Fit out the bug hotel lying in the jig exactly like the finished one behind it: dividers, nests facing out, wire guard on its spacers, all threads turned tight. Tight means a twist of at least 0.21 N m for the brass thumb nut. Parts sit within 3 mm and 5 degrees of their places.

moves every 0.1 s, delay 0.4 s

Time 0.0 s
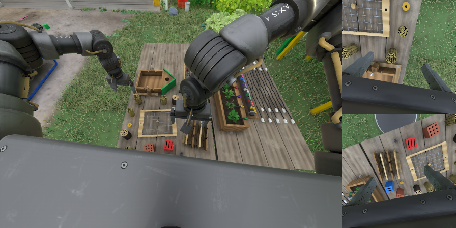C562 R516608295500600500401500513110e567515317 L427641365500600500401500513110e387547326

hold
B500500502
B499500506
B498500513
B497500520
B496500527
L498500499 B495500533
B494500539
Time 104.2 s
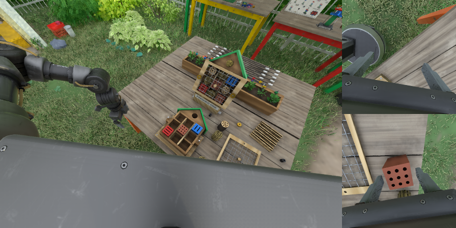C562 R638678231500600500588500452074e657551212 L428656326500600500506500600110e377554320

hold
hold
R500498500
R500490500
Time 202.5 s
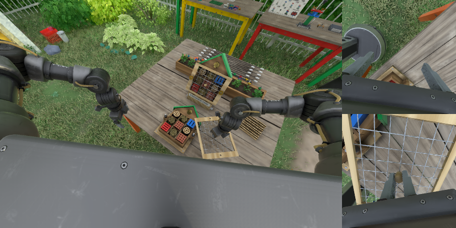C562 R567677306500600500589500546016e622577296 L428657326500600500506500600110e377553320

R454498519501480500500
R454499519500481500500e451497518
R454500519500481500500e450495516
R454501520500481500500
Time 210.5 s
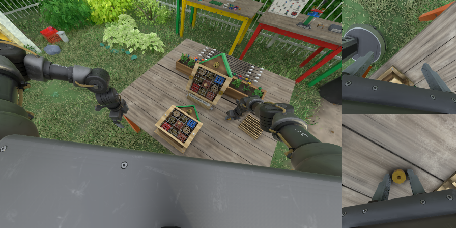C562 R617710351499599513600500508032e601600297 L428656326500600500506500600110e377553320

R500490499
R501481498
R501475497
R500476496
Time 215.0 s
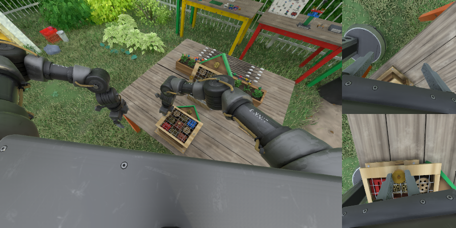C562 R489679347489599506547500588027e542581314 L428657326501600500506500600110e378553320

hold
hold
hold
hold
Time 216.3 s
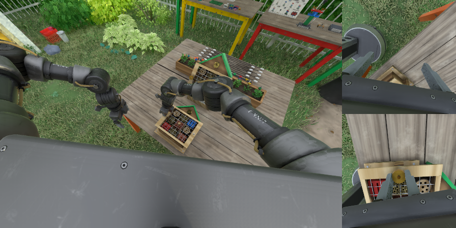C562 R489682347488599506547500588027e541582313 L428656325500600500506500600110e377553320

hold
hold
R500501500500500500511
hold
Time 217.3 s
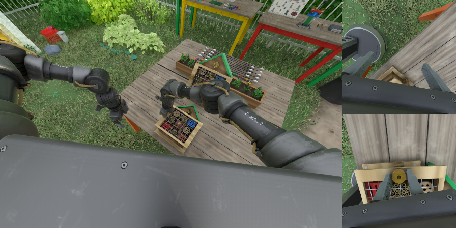C562 R489685347488599506547500588038e539584312 L428656326500600500506500600110e377553320

R510465490500496499510 L508502502500498500460
R521467477500495498500 L521506507500494500460
R531478466500494498500 L535509512500489500460
R538492459500493499500 L544511516500486500460
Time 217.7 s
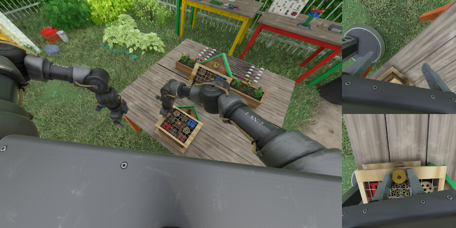C562 R489684347488599506547500588038e540584312 L428656326501600500506500600110e377553320

R541503457499493499500 L548513517500485500460
R540509456499493498500e540505498 L549513517500485500472e549512520
R539512455499493498500e535505496 L548513516500485500500
R538513455499493498500e534509493 L547513516501486500500
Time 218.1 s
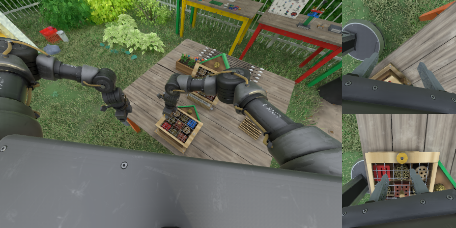C562 R496671339490599506541498591048e556576318 L436659328501600500498500600083e385556324

R539513455499493498500 L548514516500485500500
R539513457499493498500 L548514517500485500500
R539513457499493498500 L548515517500485500500
R539513457499493498500 L547516517501486500500
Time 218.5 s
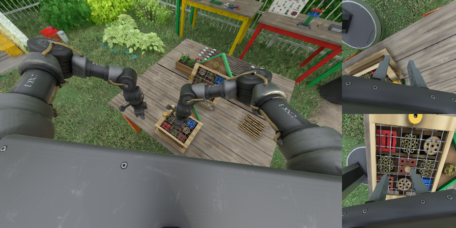C562 R512673321491599505531498595048e572577317 L455664335500600500477500597041e404561333

R538512456499493498500 L540517514501487500500
R538512456500493498500 L530517510501489500500
R538512456500493499500 L518513506501493500500
R538513457499493498500 L508506502
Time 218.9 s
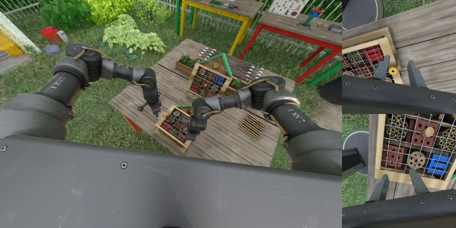C562 R528679303493600504522498598048e586583313 L475670342500600499456501590041e424568336

R538513457499493498500 L502501501
R538512457499493498500e543519460
R538512457499494499500e549518451
R538514456500494499500e552516440
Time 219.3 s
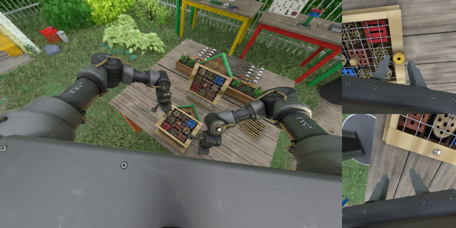C562 R543684285495600503512498599048e599589305 L488677346499600500443500582041e438575335

R538516457500493499500e549510436
R538519458499493499500
R532522465500493499500
R523524475500494499500
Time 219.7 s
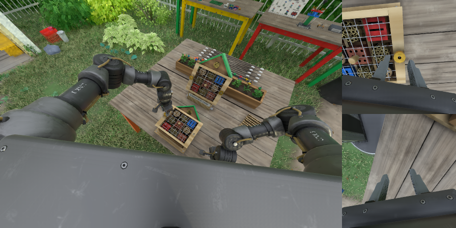C562 R560689267497600501502499600048e617596289 L489677347500600500443500582041e439575334

R512518487500496499500
R504509496
R500502500
hold
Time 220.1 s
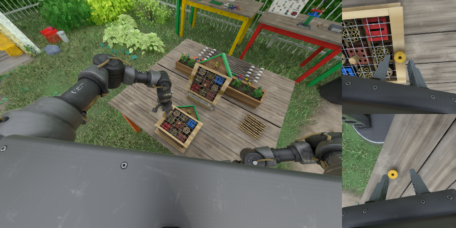C561 R574697250499600500493500600048e634598264 L488677347500600500443499582041e438575335

hold
hold
hold
R499500500
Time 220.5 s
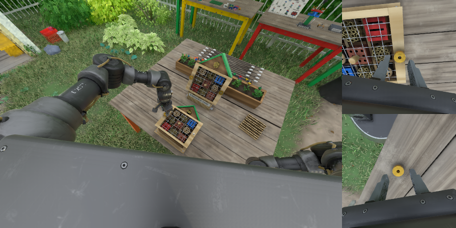C562 R578702247500600500489500599048e636599259 L489677347500600500443500582041e439575334

hold
R499500500
hold
hold
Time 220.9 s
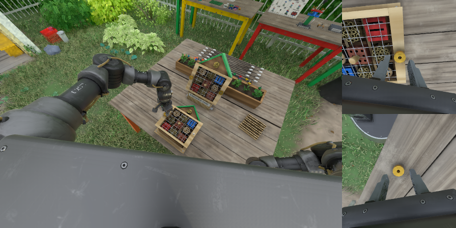C562 R578702247500600500489500599048e636599259 L489677347500600500443499582041e439575335

R500509500 L500508500e503502499
R501518499 L499517501499499500500
R501521498 L499519500
R501517499 L500515500
R500510500 L500508500
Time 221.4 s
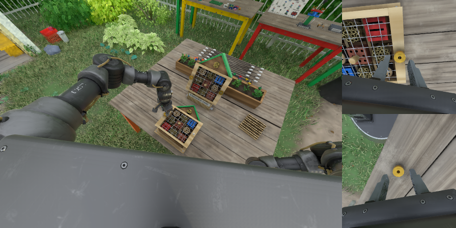C562 R577702247500600500489500599048e636599259 L489677347500600500443499582041e439575335

hold
hold
R500499500500500500469 L499500500500500500476
hold
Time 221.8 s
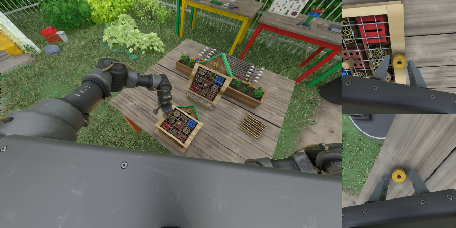C562 R578709246500600500489500599048e634603258 L488684347500600499442500581041e441579333

R500500500 L500500500
hold
hold
hold
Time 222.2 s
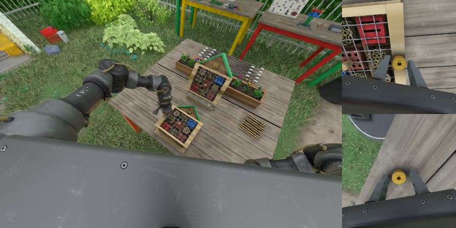C562 R578710246500600500489500599044e633603258 L488685347500600499442500581037e441580333

R500498500
R500490500
R500481500
R500477500
R500478500
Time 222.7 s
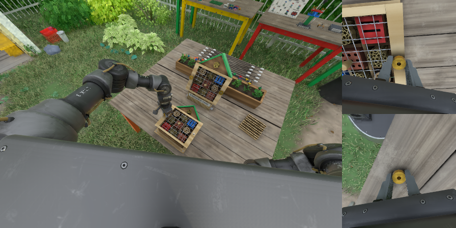C562 R578710246500600500489500599027e633603258 L488685347500600500442500581029e441580333

R501485500
hold
hold
hold
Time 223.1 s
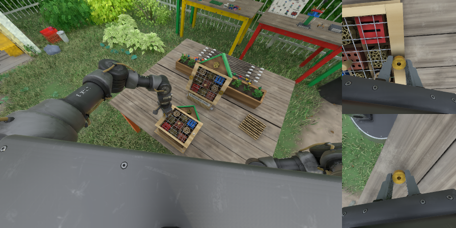C562 R578701246500600500489500599027e637599259 L488685347500600500442500581029e441580333

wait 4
R492496512500494500500
R483491525500488500500
R476486537500484500500e472499550 L501501500
R474485541500482500500e467496555
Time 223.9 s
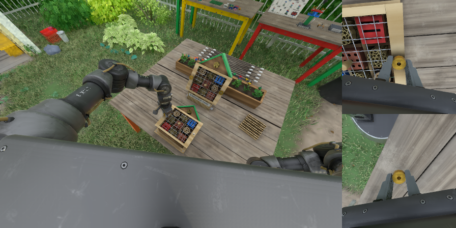C562 R578700246500600500489500599027e637598259 L488685347500600500442500581029e441580333

R473484543500481500500
R474484542499481499500
R474484542500481499500
R473484542500481500500
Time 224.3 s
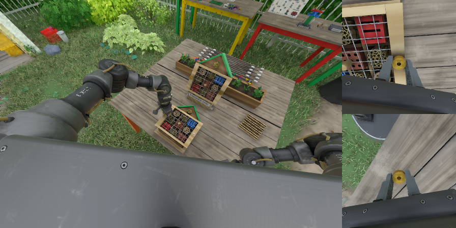C562 R571696257499600501472499596027e628598276 L488685347500600499442500581029e441580333

R473484541500481500500
R473484542500482500500
R473485542500482500500
R473485542500481500500
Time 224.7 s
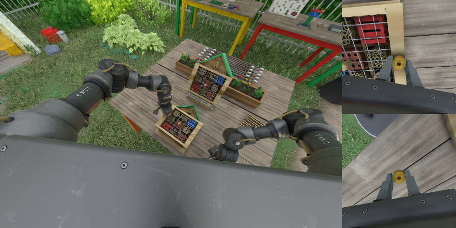C562 R560689275500600500447500585027e614593294 L488685347500600499442500581029e441580333

R473486543500481500500
R474488541500482500500
R478494533500485500500
R484500525501488500500
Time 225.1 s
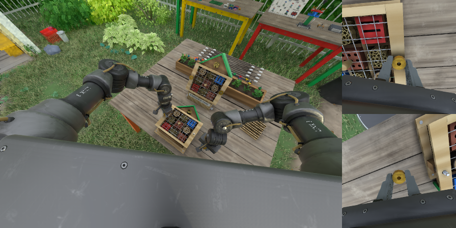C562 R550684290500600500429500570027e604587303 L488685347500600499442500581029e441580333

R491502514501493500500
R497501506
hold
hold
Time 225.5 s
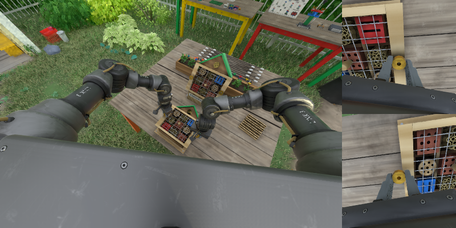C562 R540679306500600499413500550027e593581311 L489685347500600499442500581029e441580333

R501501500
R500502501
R500504501
R500506500
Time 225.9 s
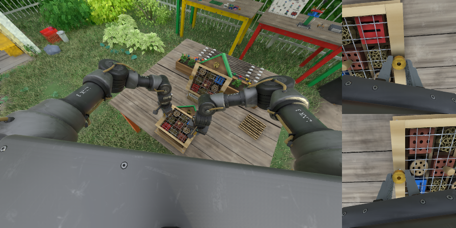C562 R537680310500600500410500544027e590580313 L488685347500600499442500581029e441580333

R500507500
R500508500
R501508500
R501507499
